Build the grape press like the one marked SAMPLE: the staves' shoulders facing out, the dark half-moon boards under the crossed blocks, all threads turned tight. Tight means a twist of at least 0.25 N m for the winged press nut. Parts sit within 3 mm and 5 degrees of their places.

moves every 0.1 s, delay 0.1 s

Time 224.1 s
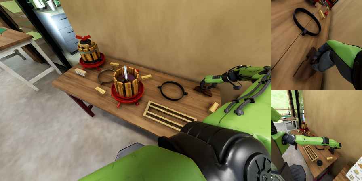C553 R635639357517598510416509554011t515532625i524560625m506558625r490541557e610555293 E477553

R500470499e499476501
R499471499r500501499e499476501
R499473499e500476501
R499475499e500477500
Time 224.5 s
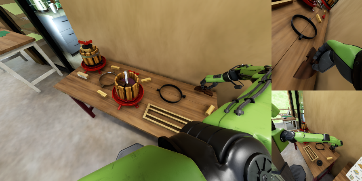C553 R635638357516598510416508553011t515532624i524560625m506559625r490543556e610555293 E477553

R499476499e500477500
R498475499e500477500
R499475499e500477500
R499475499e500477500
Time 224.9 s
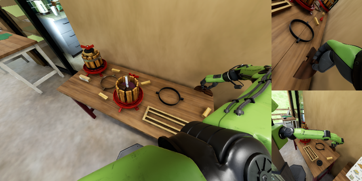C553 R635638357516598510416508553011t515532624i524560625m506559625r490543556e610555293 E477553

R499475499e500477500
R499475499e500477500
R499475499e500477500
R499475499e500477500
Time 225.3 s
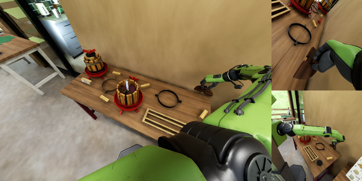C553 R635638357516598510416508553011t515532624i524560625m506559625r490543556e610555293 E477553

R499476499e500477500
R499479499e500477499
R499485499e501481499
R499491499e501489499
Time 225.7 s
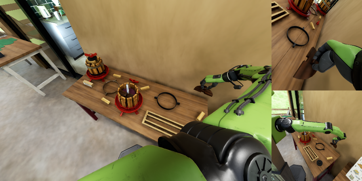C553 R635639357517598510416509554011t515532624i524560625m506559625r490543556e610555293 E477553

hold
hold
hold
hold
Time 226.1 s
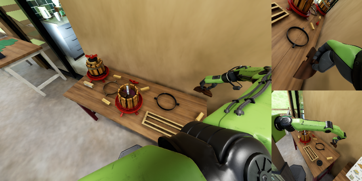C553 R635639357516598510416509554011t515532624i524560625m506559625r490543556e610555293 E477553

hold
B499500503
B494500511
B486500525
R499499500 B477499539
